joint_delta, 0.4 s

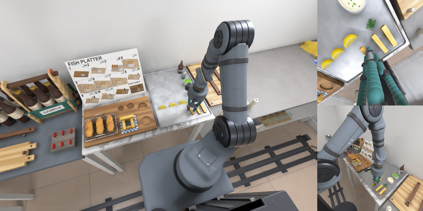R joints 66 -58 40 130 -2 12 -14, 411 -181 40, 0 0 -100, 3 -100 0, 25. Torso joints 862. Base. Camera 7 149 803, 53 -15 -84, -27 -96 0

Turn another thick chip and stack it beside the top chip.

R401407441563492497472496 B500500500
